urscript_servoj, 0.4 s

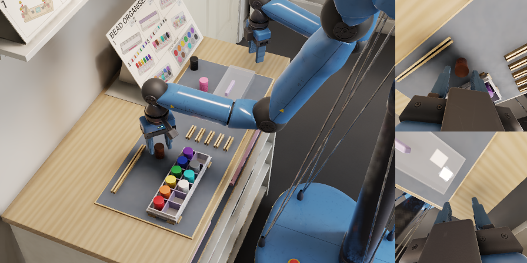R joints 0 -4 112 0 -108 -45, 404 -215 81, 0 0 -100, 70 -71 0, 46. L joints 9 17 83 0 -99 -54, 533 289 61, 0 0 -100, -71 -71 0, 46. Torso joints 763. Base. Camera -40 1305 1344, 28 -63 -72, -92 -40 -1
servoj([-0.0019, -0.0733, 1.9561, -0.0019, -1.8852, -0.7799]) # right
rq_move(130) # right
servoj([0.1602, 0.2919, 1.4400, 0.0007, -1.7345, -0.9452]) # left
rq_move(130) # left
set_torso([0.763])
set_base([0.000, 0.000, 0.0000])

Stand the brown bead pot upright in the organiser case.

servoj([0.1602, 0.2924, 1.4088, 0.0006, -1.7035, -0.9453]) # left
rq_move(239) # left
set_base([0.000, 0.000, 0.0001])
